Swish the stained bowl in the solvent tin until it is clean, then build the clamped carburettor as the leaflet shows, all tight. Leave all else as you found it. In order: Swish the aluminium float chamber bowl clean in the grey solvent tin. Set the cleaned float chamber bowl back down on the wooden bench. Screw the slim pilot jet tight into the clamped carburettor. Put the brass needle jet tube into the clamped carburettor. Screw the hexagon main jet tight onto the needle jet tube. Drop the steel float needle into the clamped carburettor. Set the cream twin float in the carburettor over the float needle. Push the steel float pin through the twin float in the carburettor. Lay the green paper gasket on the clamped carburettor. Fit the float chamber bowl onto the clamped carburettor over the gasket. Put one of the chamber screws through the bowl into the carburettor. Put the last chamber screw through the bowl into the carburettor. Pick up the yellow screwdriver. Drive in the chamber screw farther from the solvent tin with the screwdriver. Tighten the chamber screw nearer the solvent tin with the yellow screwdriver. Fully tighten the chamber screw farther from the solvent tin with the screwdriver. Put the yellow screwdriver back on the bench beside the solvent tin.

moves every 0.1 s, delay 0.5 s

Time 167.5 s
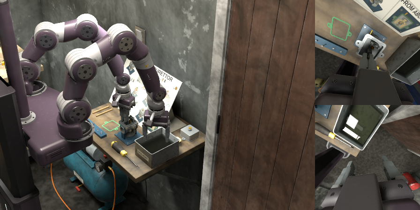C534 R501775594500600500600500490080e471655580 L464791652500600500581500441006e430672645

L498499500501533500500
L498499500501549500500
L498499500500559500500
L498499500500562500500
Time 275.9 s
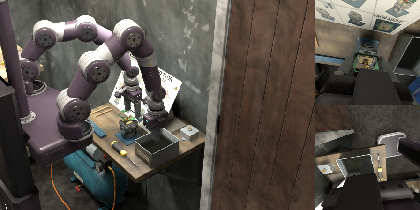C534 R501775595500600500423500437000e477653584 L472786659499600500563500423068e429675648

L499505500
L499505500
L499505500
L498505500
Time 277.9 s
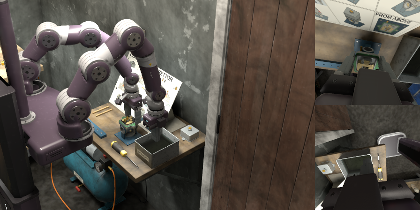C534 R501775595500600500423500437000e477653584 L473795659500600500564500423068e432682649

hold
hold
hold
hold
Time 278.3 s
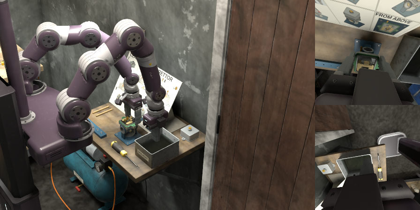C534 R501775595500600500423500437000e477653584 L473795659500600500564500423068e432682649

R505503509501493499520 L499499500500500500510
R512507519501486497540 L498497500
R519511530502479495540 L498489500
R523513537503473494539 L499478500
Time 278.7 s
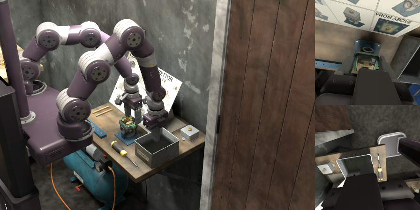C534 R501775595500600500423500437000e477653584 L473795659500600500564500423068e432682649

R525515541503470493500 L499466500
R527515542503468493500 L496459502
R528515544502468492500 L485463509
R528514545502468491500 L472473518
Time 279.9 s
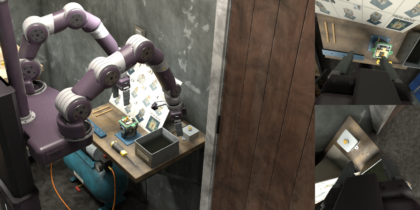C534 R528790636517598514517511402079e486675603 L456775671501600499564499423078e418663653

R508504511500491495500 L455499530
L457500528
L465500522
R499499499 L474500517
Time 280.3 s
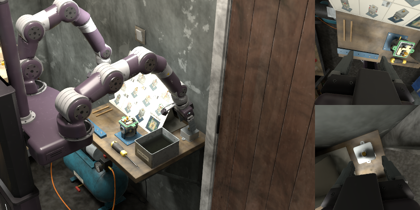C534 R539798652524595519556503417079e488691610 L438775683501600499564499423078e408660660

L486499509
L495499503501500501500
R500499499
hold
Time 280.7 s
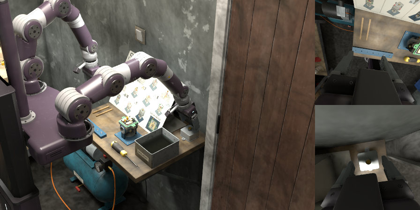C534 R541800657526594522565500424079e488697612 L421775695501600499564498423078e398658667

hold
hold
L499500499
L499500498
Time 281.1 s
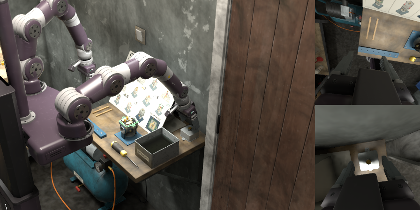C534 R541800657526594522565500424079e488697612 L416775699500600499564499423078e395658670

hold
hold
hold
R499508498
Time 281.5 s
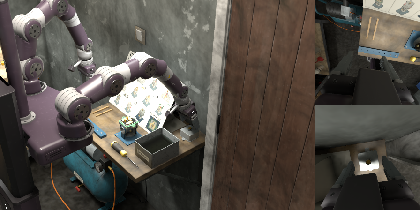C534 R541800657526594522565500424079e488697612 L416775699500600500564500423078e395658670

R498516498
R498520498
R499519498
R499517498
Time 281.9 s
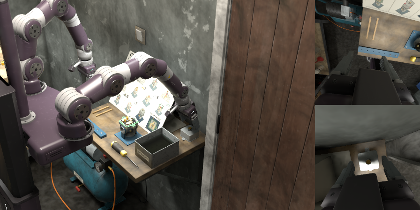C534 R541800657526594522565500424079e488697612 L416775698500600500564500423078e395658670

R499514499
R499508499
hold
hold
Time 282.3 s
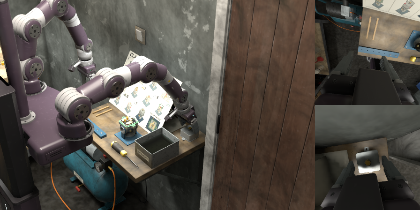C534 R541807656526594522565500424079e489702612 L416775698500600500564500423078e395658670

hold
R499499499500500500460
R500499499500500500460
R500499499500500500460
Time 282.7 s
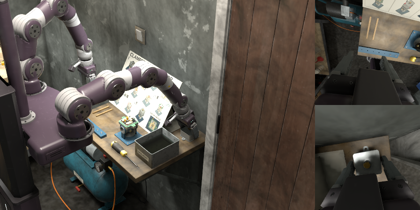C534 R541812656526594522565500424079e489707612 L416775698500600500564500423078e395658670

R499499500500500500490
R499499500500500500490
R499499499500500500490
hold
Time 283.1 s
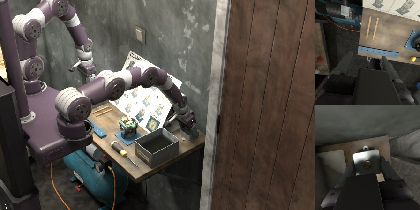C534 R541812656526594522565500424068e489707612 L416775698500600500564500423078e395658670

hold
R500486499
R500472499
R500457500
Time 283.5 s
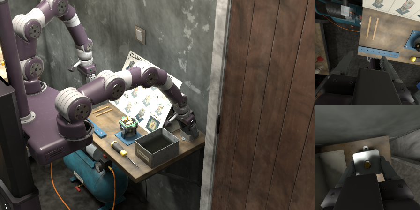C534 R541812656526594522565500424069e489707612 L416775698500600500564500423078e395658670

R498448499
R498442499
R497440499500501501500
R491444496500506502500
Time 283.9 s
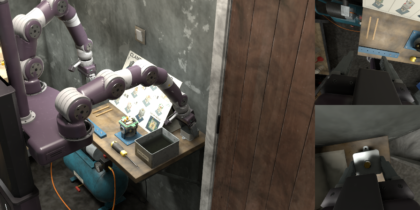C534 R541809656526594522565500424069e489706612 L416775698500600500564500423078e395658670

R480451493499513502500
R464469488499524503500
R450485484498533505500
R443496482498537506500
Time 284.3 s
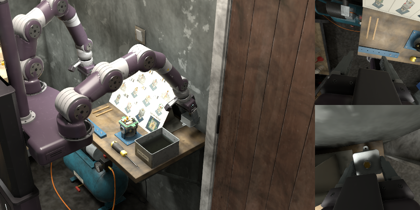C534 R541788656527594522565500424069e487688610 L416775698500600500564500423078e395658670

R441499483498538505500
R441500486498538503500
R440500489498539502500
R439501494498539500500
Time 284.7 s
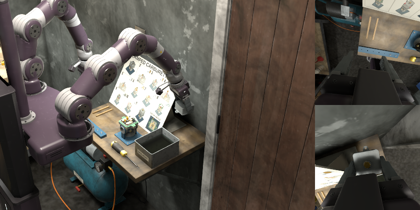C534 R531771652528595515544501410069e479671608 L416775698500600500564500423078e395658670

R440503498498539499500
R445510502498537497500
R450515505498534496500
R461516505498527496500
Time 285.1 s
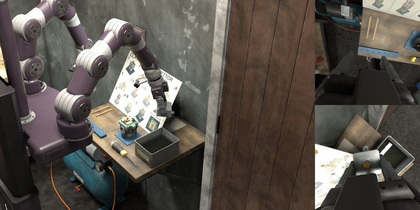C534 R507771646526596498491500400069e466663611 L416775698500600500564500423078e395658670

R472512504498520497500
R485507501499511499500
hold
hold
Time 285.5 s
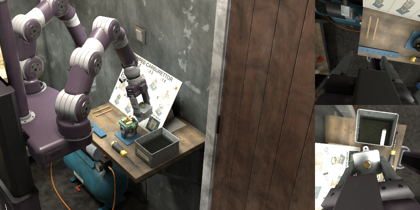C534 R483774646524595481441499419069e454663617 L415775698500600500564500423078e395658670

hold
R494499506
R488501513
R486507515
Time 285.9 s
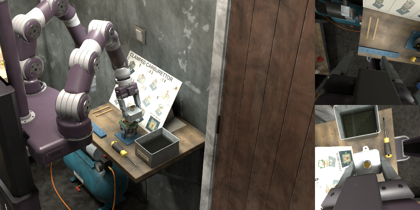C534 R473779648522594473423499436069e448669624 L416776699500600500564500423078e395658670

R488514512501500499500
R494517507
R498515501
R500509498
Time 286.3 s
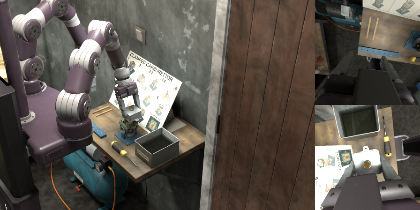C534 R472779650522594473423499436069e448669624 L416775698500600500564500423078e395658670

hold
hold
hold
R500500499
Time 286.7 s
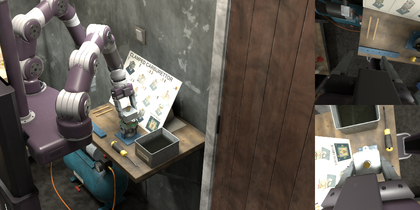C534 R468785654523594473423500436069e445675628 L415776699500600500564500423078e395658670

R500503499
R500504499
R500503498
R500502498
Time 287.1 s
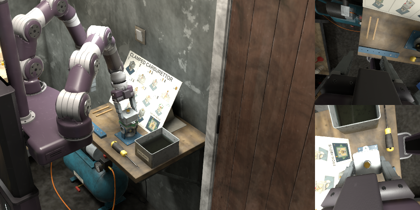C534 R468786654523594474423500436069e445676629 L416775699500600500564500423078e395658670

R499502498
R499501499
R500501499
R500501499
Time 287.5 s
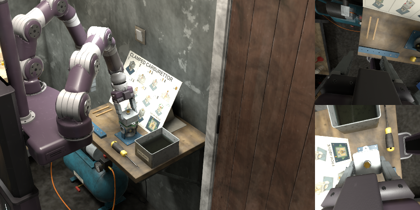C534 R468788654522594473423500436069e445678629 L416776699500600500564500423078e395658670

R500501499
hold
R500500498
hold
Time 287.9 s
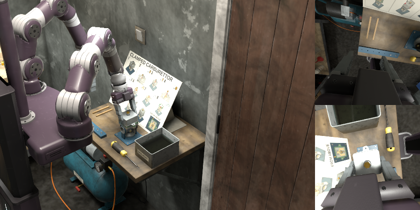C534 R468789654523594474423500436069e445678630 L415775699500600500564500423078e395658670

hold
R500501498500500501514
hold
hold
